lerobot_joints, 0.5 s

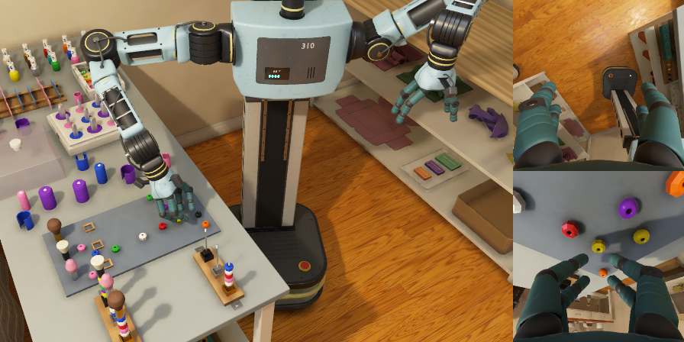R joints 96 93 -121 119 97 -49 -138, 382 -315 52, 18 39 -90, -91 41 -1, 26, tips 18 -21 131, 19 21 131, -19 21 131, -19 -21 131. L joints -9 130 31 111 -47 90 -54, 386 276 361, 0 0 -100, 0 -100 0, 112, tips 19 66 131, 19 -66 131, -19 -66 131, -19 66 131. Torso joints 693. Base. Camera 1333 -246 1076, -73 10 -68, 10 99 4
{"right_j1.pos": 95.7, "right_j2.pos": 92.9, "right_j3.pos": -120.5, "right_j4.pos": 119.2, "right_j5.pos": 96.5, "right_j6.pos": -49.4, "right_j7.pos": -137.6, "right_grip.pos": 23, "right_thumb_x.pos": 18.2, "right_thumb_y.pos": -21.1, "right_thumb_z.pos": 130.7, "right_index_x.pos": 18.6, "right_index_y.pos": 21.1, "right_index_z.pos": 130.7, "right_middle_x.pos": -18.6, "right_middle_y.pos": 21.0, "right_middle_z.pos": 130.8, "right_ring_x.pos": -18.6, "right_ring_y.pos": -21.0, "right_ring_z.pos": 130.8, "left_j1.pos": -9.3, "left_j2.pos": 129.9, "left_j3.pos": 30.7, "left_j4.pos": 111.1, "left_j5.pos": -47.1, "left_j6.pos": 90.1, "left_j7.pos": -54.3, "left_grip.pos": 100, "left_thumb_x.pos": 18.6, "left_thumb_y.pos": 66.1, "left_thumb_z.pos": 131.0, "left_index_x.pos": 18.6, "left_index_y.pos": -66.1, "left_index_z.pos": 131.0, "left_middle_x.pos": -18.6, "left_middle_y.pos": -66.1, "left_middle_z.pos": 131.0, "left_ring_x.pos": -18.6, "left_ring_y.pos": 66.1, "left_ring_z.pos": 131.0, "t1.pos": 693.3, "forward.pos": 0.0, "left.pos": 0.0, "turn_left.pos": 0.0}

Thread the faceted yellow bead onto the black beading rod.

{"right_j1.pos": 93.3, "right_j2.pos": 90.8, "right_j3.pos": -122.1, "right_j4.pos": 117.2, "right_j5.pos": 96.2, "right_j6.pos": -45.5, "right_j7.pos": -138.3, "right_grip.pos": 17, "right_thumb_x.pos": 18.2, "right_thumb_y.pos": -17.1, "right_thumb_z.pos": 130.7, "right_index_x.pos": 18.6, "right_index_y.pos": 17.1, "right_index_z.pos": 130.7, "right_middle_x.pos": -18.6, "right_middle_y.pos": 17.0, "right_middle_z.pos": 130.8, "right_ring_x.pos": -18.6, "right_ring_y.pos": -17.0, "right_ring_z.pos": 130.8, "left_j1.pos": -9.3, "left_j2.pos": 129.9, "left_j3.pos": 30.7, "left_j4.pos": 111.1, "left_j5.pos": -47.1, "left_j6.pos": 90.1, "left_j7.pos": -54.3, "left_grip.pos": 100, "left_thumb_x.pos": 18.6, "left_thumb_y.pos": 66.1, "left_thumb_z.pos": 131.0, "left_index_x.pos": 18.6, "left_index_y.pos": -66.1, "left_index_z.pos": 131.0, "left_middle_x.pos": -18.6, "left_middle_y.pos": -66.1, "left_middle_z.pos": 131.0, "left_ring_x.pos": -18.6, "left_ring_y.pos": 66.1, "left_ring_z.pos": 131.0, "t1.pos": 693.3, "forward.pos": 0.0, "left.pos": -0.1, "turn_left.pos": 0.0}
